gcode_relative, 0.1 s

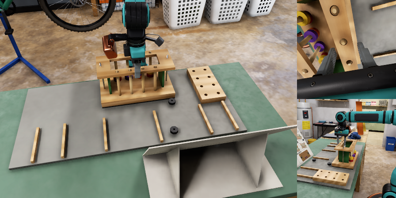R 523 5 160, 2 -4 -100, 99 14 1, 48. Camera 1290 29 749, -72 2 -70, 4 100 -1

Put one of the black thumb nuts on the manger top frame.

G91 G1 X-0.3 Y-0.2 Z13.0
